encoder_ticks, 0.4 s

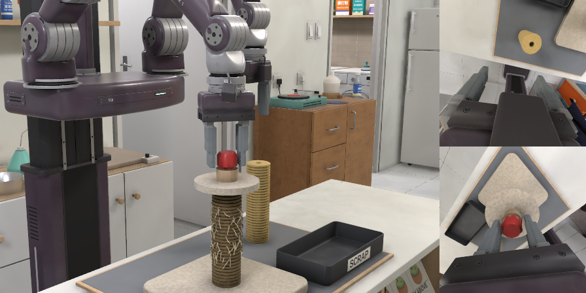R joints -1 41 21 69 0 49 -140, 552 -183 272, 1 0 -100, -63 -77 -1, 45. L joints -10 15 21 112 0 32 10, 393 129 308, 0 0 -100, 0 -100 0, 94. Torso joints 831. Base. Camera 1158 -997 508, -59 78 -20, 79 61 0
2042,2515,2288,2829,2051,2602,451,45,1931,2224,2288,3319,2048,2409,2165,94,831,0,0,2048

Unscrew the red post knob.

2042,2517,2287,2828,2054,2605,1047,45,1931,2224,2288,3319,2048,2409,2165,94,831,0,0,2048
